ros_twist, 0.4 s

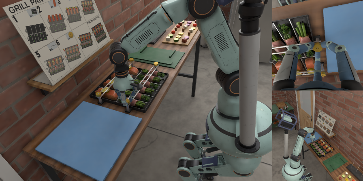R 409 180 68, 0 0 -100, 70 71 0, 21, tips 0 -19 146, 16 9 147, -16 9 146. Base. Camera 47 810 692, 34 -71 -62, -93 -36 -10

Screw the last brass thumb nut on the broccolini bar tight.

twist: {linear: {x: 0.000, y: -0.001, z: 0.000}, angular: {x: 0.00, y: 0.00, z: -2.21}}
gripper: {position: 0.006}
thumb: {thumb_x: 0.000, thumb_y: 0.000, thumb_z: 0.000}
index: {index_x: 0.000, index_y: 0.000, index_z: 0.000}
middle: {middle_x: 0.000, middle_y: 0.000, middle_z: 0.000}
cmd_vel: {linear: {x: 0.000, y: 0.000}, angular: {z: 0.000}}
